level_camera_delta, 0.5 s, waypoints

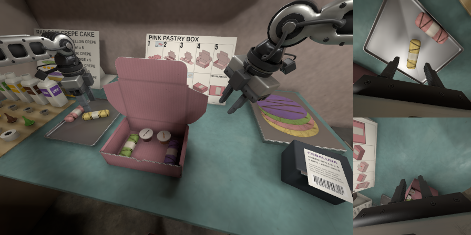R 148 228 316, -22 95 22, 44 29 -85, 32. L -344 307 435, 1 100 0, -23 0 97, 65. Base. Camera 389, 0 66 75, 100 0 0

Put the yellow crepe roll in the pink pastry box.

R500500500 L500504502500492500500 B500500500
